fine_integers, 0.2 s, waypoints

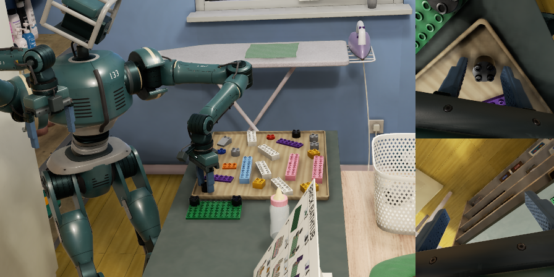R 433 -250 326, 1 0 -100, -35 94 -1, 110. L 425 198 24, 0 1 -100, -100 2 0, 49. Base. Camera 1961 -648 945, -80 45 -40, 52 85 -7
43325,-24964,32551,-5545,30860,-71,11000,42529,19768,2423,-21976,22406,120,4917,0,0,0

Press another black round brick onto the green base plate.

43318,-24972,32547,-5544,30859,-70,11000,42555,19779,2434,-21969,22396,89,4917,5,-2,0
